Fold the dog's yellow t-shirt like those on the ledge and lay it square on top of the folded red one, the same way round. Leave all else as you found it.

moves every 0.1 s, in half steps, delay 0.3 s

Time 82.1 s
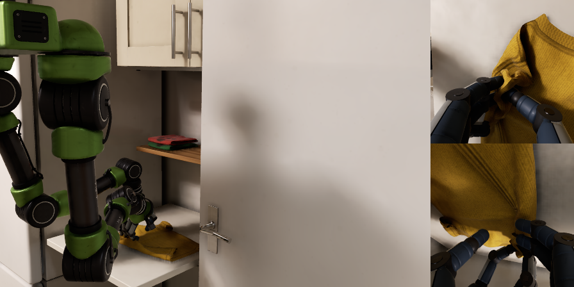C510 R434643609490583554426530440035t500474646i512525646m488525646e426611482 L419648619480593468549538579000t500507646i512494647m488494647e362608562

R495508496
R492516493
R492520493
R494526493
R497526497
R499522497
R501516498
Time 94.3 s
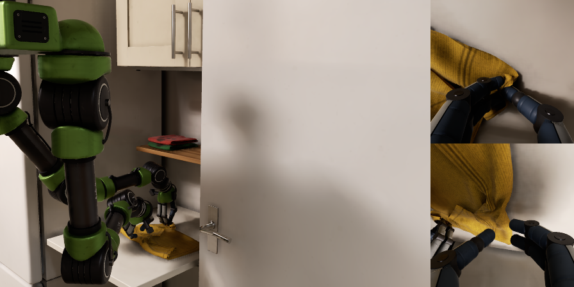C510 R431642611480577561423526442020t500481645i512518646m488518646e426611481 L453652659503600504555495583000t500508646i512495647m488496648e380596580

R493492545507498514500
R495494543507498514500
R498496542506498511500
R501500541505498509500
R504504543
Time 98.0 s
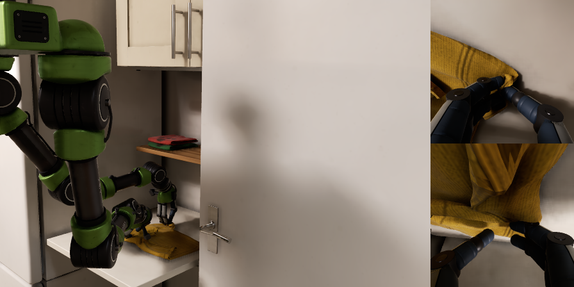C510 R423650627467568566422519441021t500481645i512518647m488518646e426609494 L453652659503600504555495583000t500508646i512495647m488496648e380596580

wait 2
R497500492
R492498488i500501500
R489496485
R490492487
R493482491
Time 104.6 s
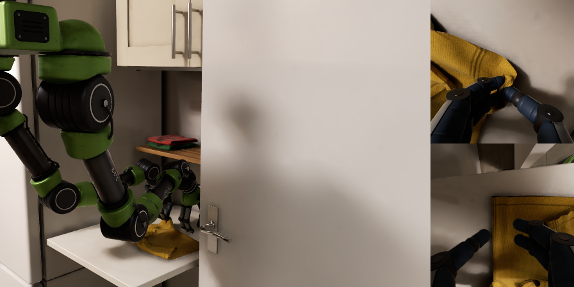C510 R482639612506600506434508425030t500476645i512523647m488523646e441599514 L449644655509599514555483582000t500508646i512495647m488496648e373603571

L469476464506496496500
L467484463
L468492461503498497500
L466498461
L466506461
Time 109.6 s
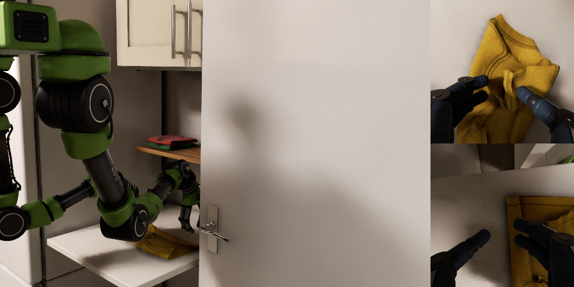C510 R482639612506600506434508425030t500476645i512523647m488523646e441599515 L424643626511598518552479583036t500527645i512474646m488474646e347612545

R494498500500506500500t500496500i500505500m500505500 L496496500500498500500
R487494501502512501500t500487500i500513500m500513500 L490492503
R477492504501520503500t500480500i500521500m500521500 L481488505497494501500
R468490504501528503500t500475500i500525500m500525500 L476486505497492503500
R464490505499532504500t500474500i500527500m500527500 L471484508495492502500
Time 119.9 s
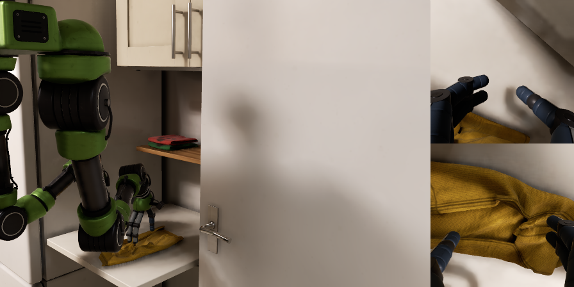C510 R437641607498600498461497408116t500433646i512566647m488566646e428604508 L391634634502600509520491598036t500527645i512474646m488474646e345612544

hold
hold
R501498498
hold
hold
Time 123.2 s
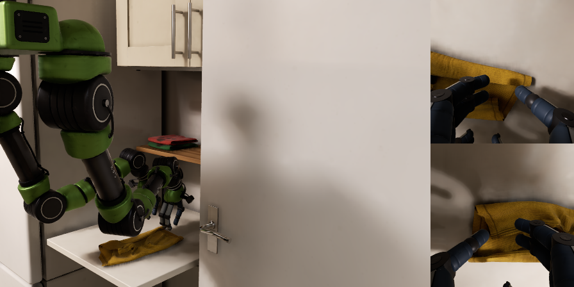C510 R462640619490599502450496414034t500474645i512525647m488525646e439596520 L440639640509599495551500586033t500526646i512475647m488475647e368605568

R507550503 L511552504499502504500
R503540499 L504540500
R499522497 L501522498
hold
L499502497
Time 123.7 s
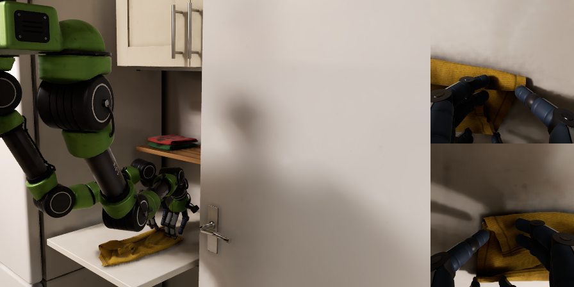C510 R465651622490599501450496414034t500474645i512525647m488525646e440595522 L446651643505600492554504584033t500526646i512475647m488475647e372603571

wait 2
Ri500501499 Lt500501500
R501502498 L499504497
R501508498 L499508497
R501508498t500500501i500501500 L499510497t500501500i500500499
R499508497
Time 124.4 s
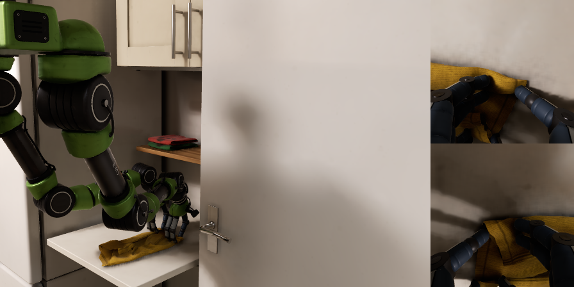C510 R465653622490599502450496414034t500474645i512524646m488525646e440595522 L446653643505600492554504584033t500526646i512475647m488475647e372603571

Ri500501501
hold
Li500499501
Ri500500501 Lt500502501
Rt500505500i500496500m500495500 Lt500497501i500503501m500505500
Li500504501
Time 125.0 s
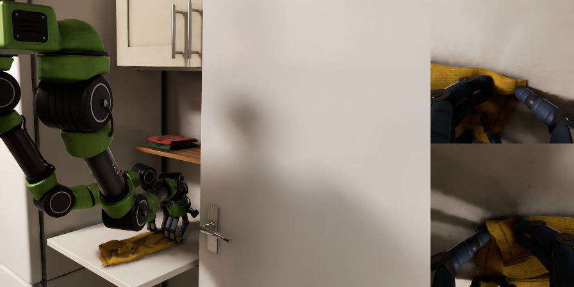C510 R465653622490599503450497414033t500475645i512525646m488525646e440595522 L446653643506600493554503584033t500525645i512475646m488475647e372603571

Rt500505500i500495500m500495500 L499508497t500496501m500506500
Rt500505500i500496500m500495500 Lt500495500i500505500m500506500
Rt500505500i500496500m500495500 Lt500495500i500505500m500505500
Rt500504500i500496500m500495500 Lt500495500i500505500m500506500
Rt500504500m500495500 Lt500495500i500505500m500506500
Rt500504501i500496501m500495500 Lt500495500i500505500m500506500
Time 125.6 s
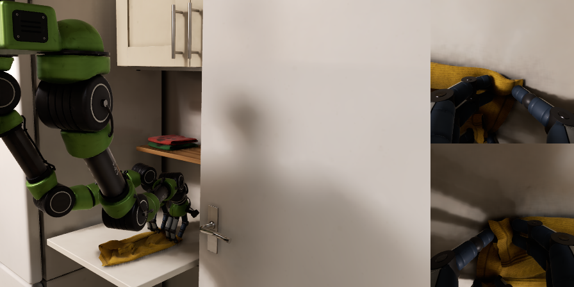C510 R465653622490599502450497414021t500482645i512520646m488519647e440595522 L446653643506600493554503584022t500520645i512479647m488483647e372603571

Rt500504501m500495500 Lt500495500i500505500m500506500
Rt500504501i500496501m500495500 Lt500495500i500505500m500506499
Rt500505500i500495500m500494500 Lt500496500i500505500m500506499
Rt500506500i500495500m500494500 Lt500495500i500505500m500506500
Rt500506500i500495500m500494500 Lt500495500i500505500m500505500
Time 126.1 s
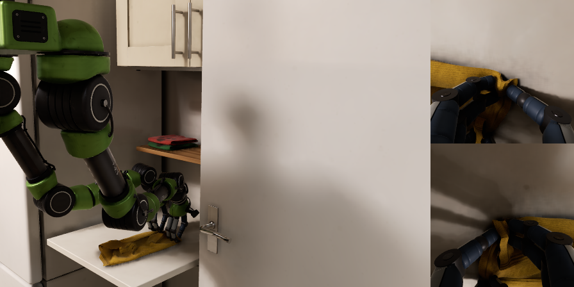C510 R465653622490599502450497414010t500488646i512516647m488513647e440595522 L446653643506600493554503584008t500513645i512484647m488491647e372603571

Rt500506499i500495500m500493499 Lt500501500i500505500m500506500
Rt500501499i500495500m500492499 Lt500494498i500504499m500506498
Ri500494500m500497499 Lt500485493i500511496m500513494
Lt500476487i500517492m500518489
Rt500508497i500496498m500493497 Lt500476487i500517492m500520489
Rt500516493i500490495m500486494 Lt500477487
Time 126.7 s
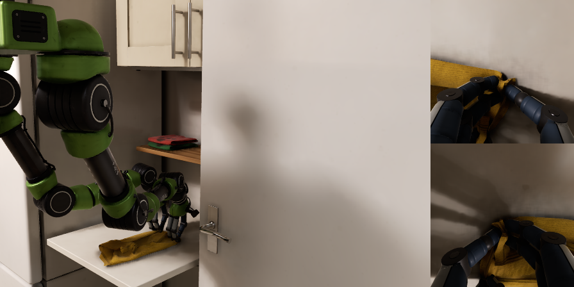C510 R465653622490599502450497414002t500491646i512511647m488508648e440595522 L446653643506600493554503584002t500511646i512488647m488496648e372603571

Rt500524487i500484492m500479490
Rt500525486i500483492m500478489
hold
Rt500523486
hold
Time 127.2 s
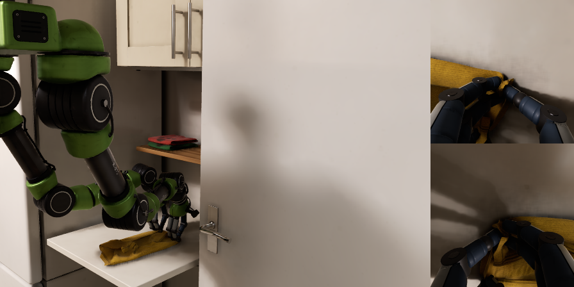C510 R465653622490599502450497414000t500494645i512508646m488507647e440595522 L446653643506600492554503584000t500508644i512491645m488496647e372603571

Lt500480489
Lm500516491
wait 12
R500496496 L497494497
R498484495 L495482496
R497466492500498500500 L492464493503500499500
R492450488504498500500 L489448489503500497500
R484440481508498497500 L482438480506500496500
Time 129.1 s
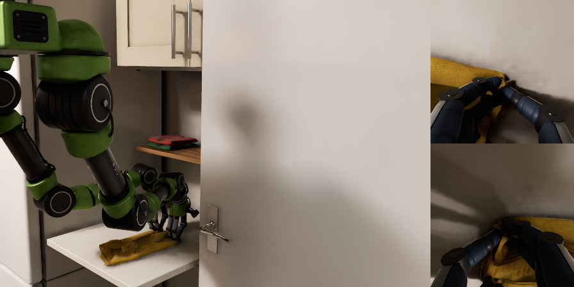C510 R465653622490599502450496414000t500494645i512508646m488507647e440595522 L446652643505600492554504584000t500505643i512491645m488500646e372603571

R477438471509500495500 L476438473509500495500
R474440468511500494500 L472442467511500494500
R471446465511502494500 L471446465512498492500
R469454464512502492500 L467452463512498492500
R467460463512502492500 L466460461512498492500
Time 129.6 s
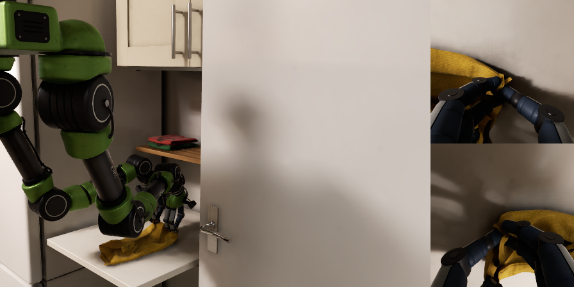C510 R462641618492599507450502413000t500494645i512508646m488507647e437599516 L442641639509600497554498584000t500504643i512491645m488500646e368606566

R472470467511502494500 L469470466511500494500
R478478474510500496500 L475478471509500495500
R487486484 L486486481
R495494491503500499500 L493494491
hold
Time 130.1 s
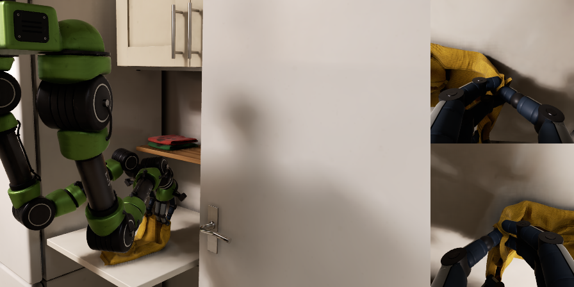C510 R455633611497599516450513415000t500494645i512508646m488507647e433604506 L436632632514599506553487584000t500504643i512491645m488500646e359609558

hold
hold
hold
R492492488503500499500 L492490488503500499500
R485486479505500498500 L485482479505498498500
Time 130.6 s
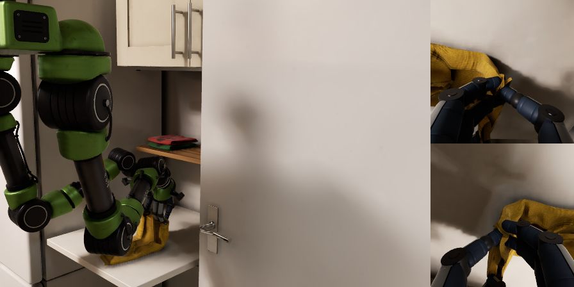C510 R455632611498599517450514415000t500494645i512508646m488507647e433605505 L435632631515599506553487584000t500504643i512491645m488500646e359610557

R473480465507502499500 L471474465507498494500
R464476455510502497500 L462468455507498492500
R457478450512502498500 L455472445510500491500
R455484445514502497500 L450478441510500491500
R453494445515502495500 L449490439512498492500
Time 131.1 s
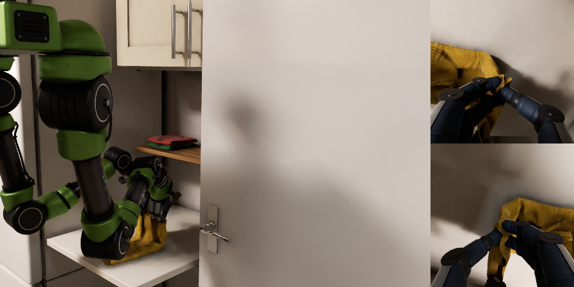C510 R451629606499598521449517416000t500494645i512508646m488507647e431607499 L431628626517598510552483584000t500504643i512491645m488500645e354611552

R453502445514502493500 L447500438512498492500
R453512445514502493500 L447512438513498490500
R453520445514502493500 L447520440513498490500
R454528447514500493500 L450528441513500490500
R457534450514498493500 L453534445514502493500
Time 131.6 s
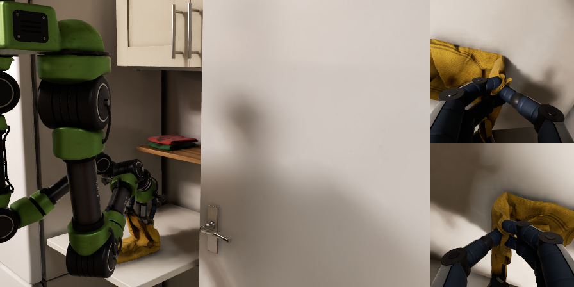C510 R441628595503595531449528419000t500494645i512508646m488507647e427611483 L420626613524595519549472582000t500504643i512491645m488501645e337612537

R462540455514498493500 L457544450514502493500
R464546460513498494500 L462548456512504492500
R472542467511498494500 L470546466509502493500
R479536477508498497500 L478538474507502494500
R488522487505498498500 L488524487
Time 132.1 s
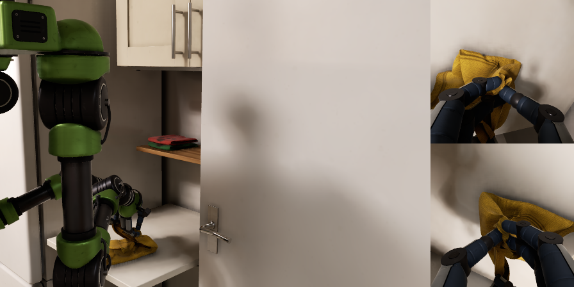C510 R433635585508591541451539422000t500494645i512507645m488507647e427612465 L411634602530591528548461578000t500504643i512491645m488501645e317606523

L494512493503502499500
hold
R501500498
hold
hold
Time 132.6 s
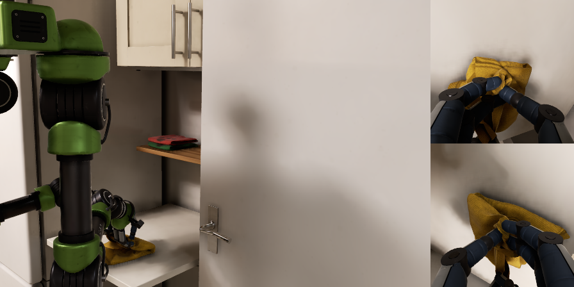C510 R430640582509589545453543423000t500494645i512507645m488507647e428611459 L408639599533590530548457576000t500504643i512491645m488501645e310603520

hold
R495508491503500497500 L494510493503500497500
R491518485509502495500 L487522488507500494500
R486528481511502494500 L483530482509500493500
R484530481511502494500 L481532482512502492500
R484532481509502495500 L486532481509502493500
R485530483509500495500 L487534484509500495500
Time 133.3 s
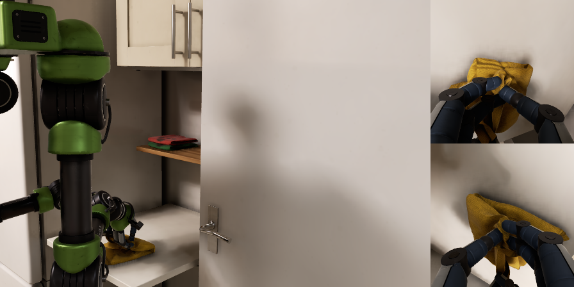C510 R429642581511588547453546425000t500494645i512507645m488507647e429611456 L407642598534588532547454575000t500504643i512491645m488501645e307601518

R492522488 L492524488506500496500
hold
R499502497
hold
hold
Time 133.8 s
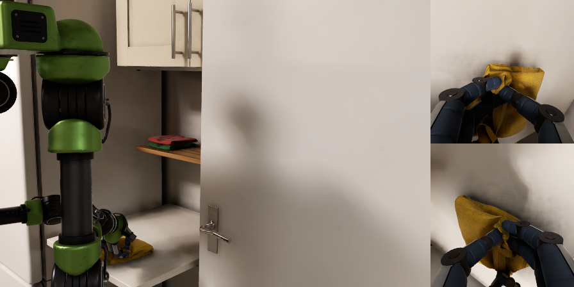C510 R426648577514584552454552428000t500494645i512507645m488507647e430610452 L404648595538584538545447572000t500504643i512491645m488501645e301598518

hold
hold
L499500502
hold
hold
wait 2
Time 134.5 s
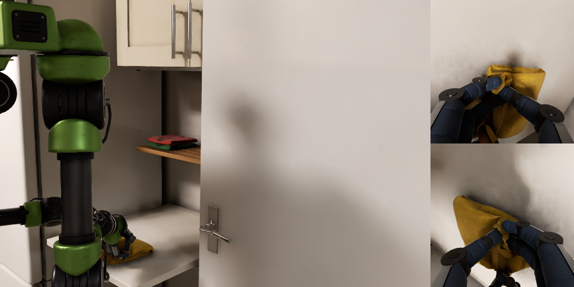C510 R426648577514584552455552428000t500494645i512507645m488507647e430610452 L404648595538584538545447572000t500504643i512491645m488501645e302598517

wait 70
R499498497497500503500t500520488i500487493m500482490 L498498499495500502500t500485492i500513495m500512493
R499496497491500505500t500505496i500499498m500496496 L496496499491500507500t500499498i500501498m500497498
R497494497483498510500t500486500i500514501m500513499 L497494497485500511500t500517502i500487501m500480501
R497492497478498513500t500477501i500520502m500519500 L496494494481502516500t500522503i500481502m500474502
R495492496475498514500t500476502i500520502m500521501 L498492495476502516500t500525503i500481502m500477502
R493492495475498514500t500487501i500511501m500512501 L496492494475502518500t500513501i500490500
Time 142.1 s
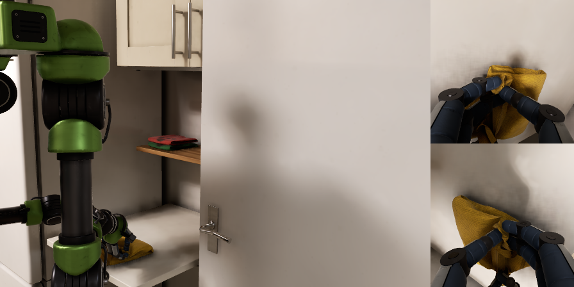C510 R426648577512587548453548426002t500492644i512511645m488509646e430610453 L403648595536587534547452574000t500508642i512488645m488495645e303599517

R493494495478498513500t500496500i500504500m500505500 L499494493479502515500t500505500i500497500m500494500
R495496496481498510500 L499496493484500513500
Rt500501500 L500496496491500507500
R499498497495500502500
hold
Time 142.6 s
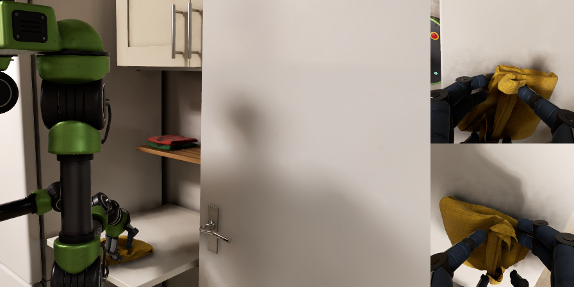C510 R425647576502595533451529418041t500470645i512528647m488528647e428611459 L403647594525595519552470580040t500530645i512472647m488472647e310602518

hold
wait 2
R500500500
R501502503497500501500 L502502501497500501500
R503504503492500503500 L505504504491500505500
R506506507485500509500 L508508507485500509500
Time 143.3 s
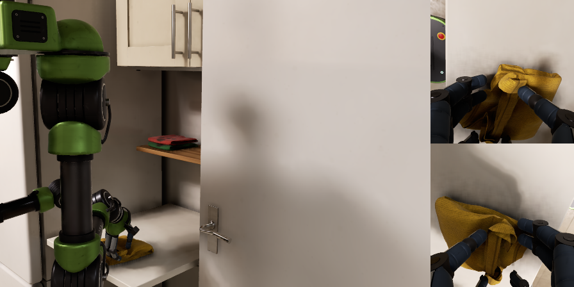C510 R425647576502595530451527417040t500471646i512528647m488528647e428611460 L403647594524596517552473581040t500530645i512472647m488472647e311603518

R508510507478498513500 L510510508479500515500
R506510507474498516500 L509510506476502516500
R502508501475498514500 L506506500476502516500
R492504493480498511500 L497504492481502514500
R484500481485498509500 L488502482485502509500
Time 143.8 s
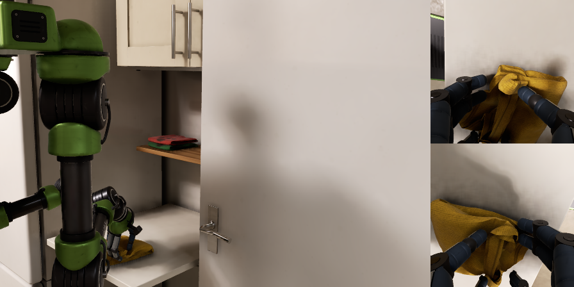C510 R425649577495598519450514415040t500471646i512528647m488528647e426612467 L404648595517598506554485583040t500530645i512472647m488472647e319606522

R476500473489498506500 L480500475491500507500
R475498471 L477498471491500505500t500499500
R477498471495500502500 L478498474
R478498474 L479498477
R481498477 L482498480
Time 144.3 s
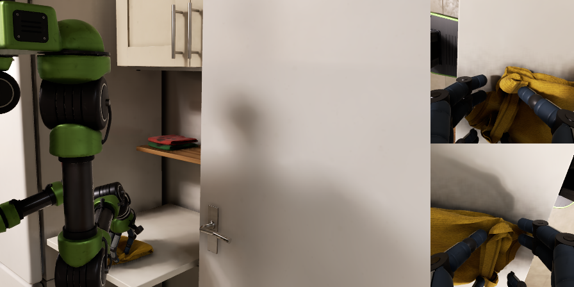C510 R422649573489599508451501413040t500471646i512528647m488528647e426612469 L401649591509599495555499583040t500530645i512472647m488472647e322607524

R483498482 L485498483
R488498487 L490500487
Lt500500501
hold
hold
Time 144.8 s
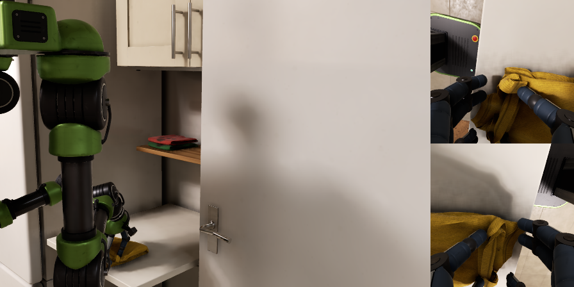C510 R418649569488599506450500413040t500471646i512528647m488528647e427612466 L398649587509599494556500583040t500529645i512472647m488472647e318606521

hold
hold
Lt500499499
L501498498
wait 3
R500486500t500505500i500494500m500495500 L499486497t500495500i500505500m500505500
R502472501 L500472500
R505460504t500505500m500495500 L503460503i500505500m500505500
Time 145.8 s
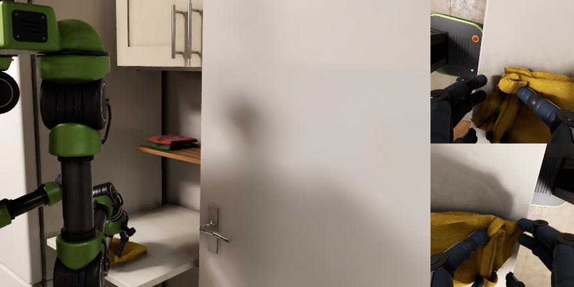C510 R418649569488599506450499413040t500471646i512528647m488528647e427612466 L398649587509599494556500583039t500528645i512472647m488472647e318606521

R509456510497500501500t500506499i500495499m500495499 L506458511497500503500t500495499i500505499m500505499
R522462526493500501500t500501500i500499500m500499500 L518462525494498504500t500499500i500502500m500501500
R534468544490500504500 L528468542491496505500
R544478557488500504500 L537480552491496507500
R548486563487502506500 L540486557488496508500
